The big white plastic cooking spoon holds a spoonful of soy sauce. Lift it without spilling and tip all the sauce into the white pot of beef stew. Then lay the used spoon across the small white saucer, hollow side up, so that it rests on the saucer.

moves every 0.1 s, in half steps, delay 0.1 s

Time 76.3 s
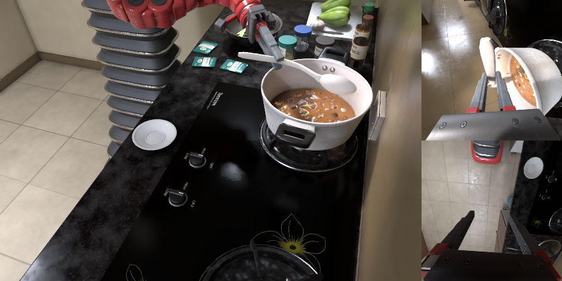C545 R383576403500600500594500466080e362514446 L535614424533530411497595531017e465602477

hold
hold
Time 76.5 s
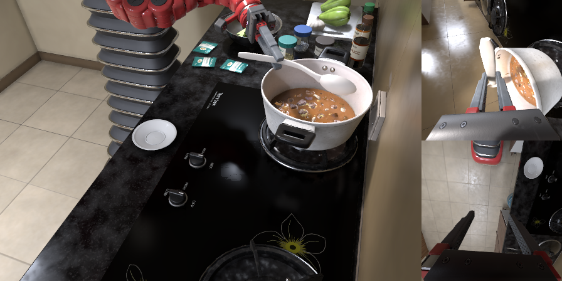C545 R383576403500600500594500466080e362514446 L535614424533530411497595531017e465602477

L499496503
hold
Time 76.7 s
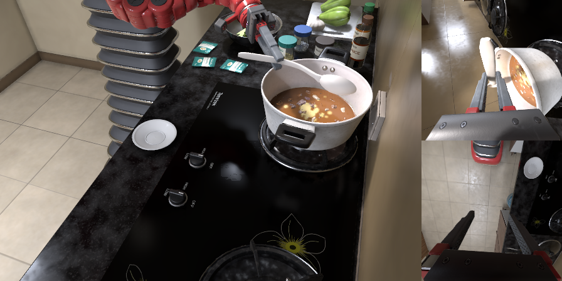C545 R383576403500600500594500466080e362514446 L535614424533530411497595531017e465602477

hold
hold
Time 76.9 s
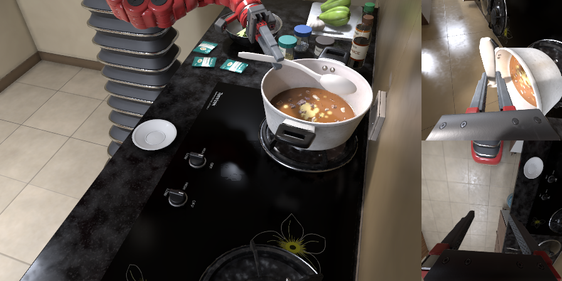C545 R383576403500600500594500466080e362514446 L535614424533531411497595531017e465602476

hold
hold
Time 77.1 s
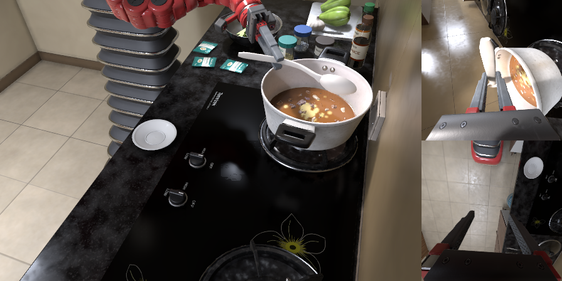C545 R383576403500600500594500466080e362514446 L535614424533531411497595531017e465602476

hold
hold
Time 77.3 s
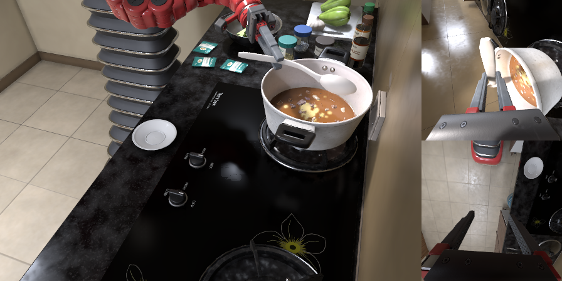C545 R383576403500600500594500466080e362514446 L535614424533531411497595531017e465602476

hold
hold
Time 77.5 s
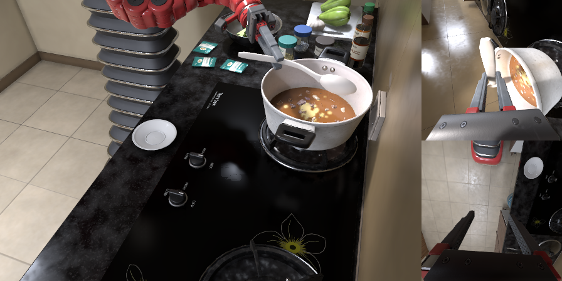C545 R383576403500600500594500466080e362514446 L535614424533531411497595531017e465602476

hold
hold
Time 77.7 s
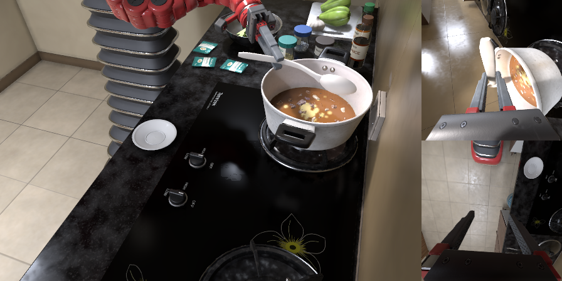C545 R383576403500600500594500466080e362514446 L535614424533531411497595531017e465602476

hold
hold
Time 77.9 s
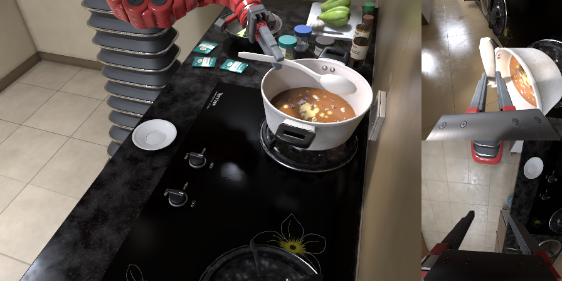C545 R383576403500600500594500466080e362514447 L535614424533531411497595531017e465602476

hold
hold
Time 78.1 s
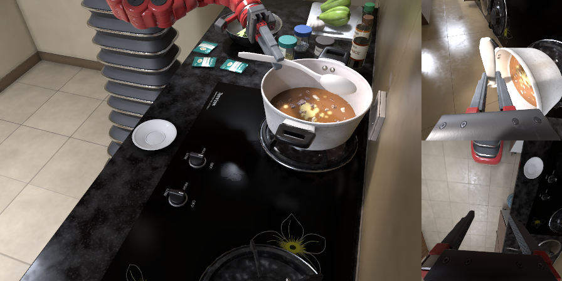C545 R383576403500600500594500466080e362514446 L535614424533531411497595531017e465602476

hold
hold
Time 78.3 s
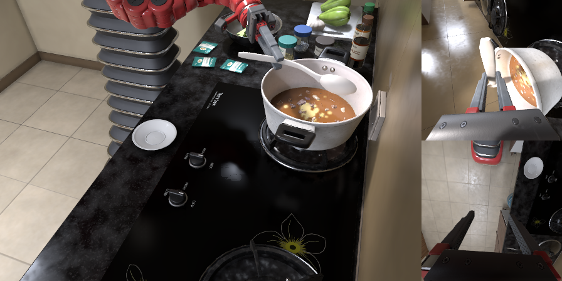C545 R383576403500600500594500466080e362514446 L535614424533531411497595531017e465602476

hold
L498498504505502497500
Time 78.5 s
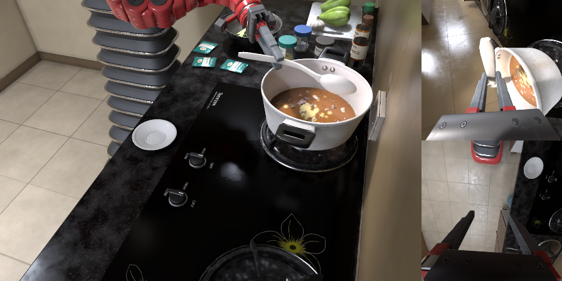C545 R383576403500600500594500466080e362514446 L535614424533531411497595531017e465602476

L498498504509504492500
L498498504520506486500
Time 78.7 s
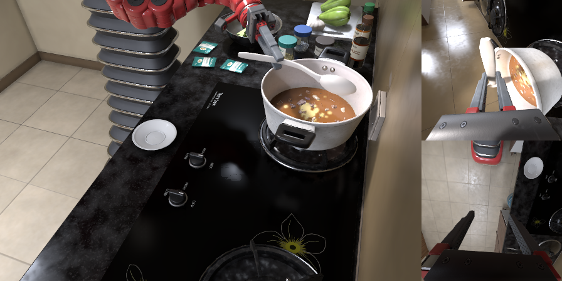C545 R383576403500600500594500466080e362514446 L535614424533532411498594533017e465602477

L498496504528508481500
L498496504534508476500
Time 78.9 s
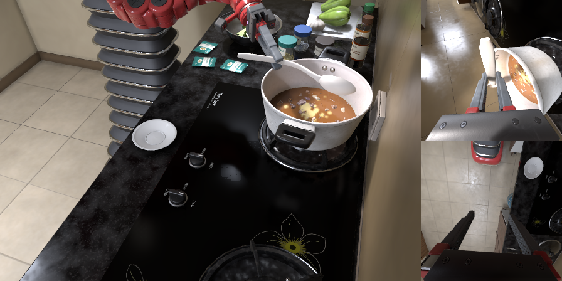C545 R383576403500600500594500466080e362514446 L534614424532536412503592539017e465602477

L496494505534510476500
L492496502534512476500
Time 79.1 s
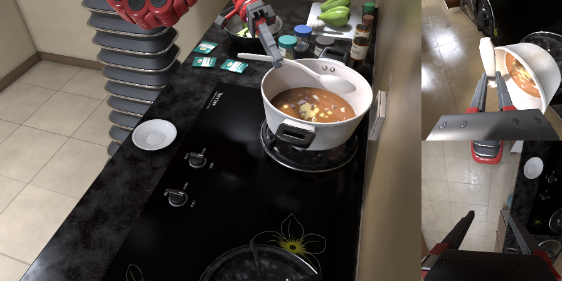C545 R383576403500600500594500466080e362514446 L534614424533543416511587549017e466602477

L491496505534516476500
L490494506533518474500
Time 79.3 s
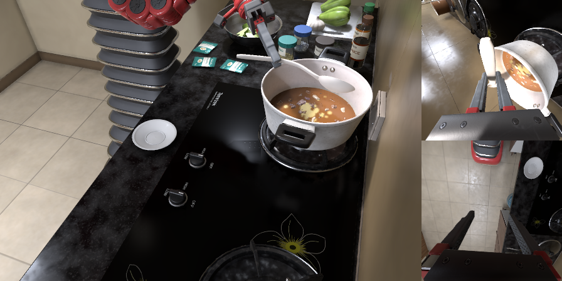C545 R383576403500600500594500466080e362514446 L534614424533550420519580557017e467602477

L488496507532520475500
L485498506530522476500
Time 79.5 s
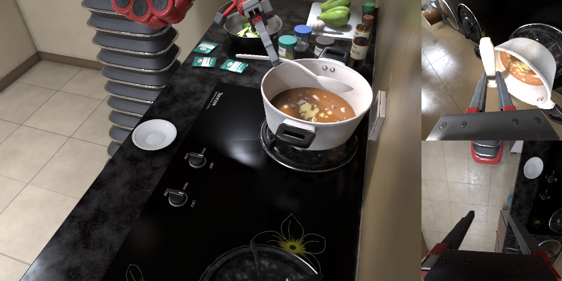C545 R383576403500600500594500466080e362514446 L533613424533555423528572564017e469601478

L482498505530524476500
L481498506527526475500
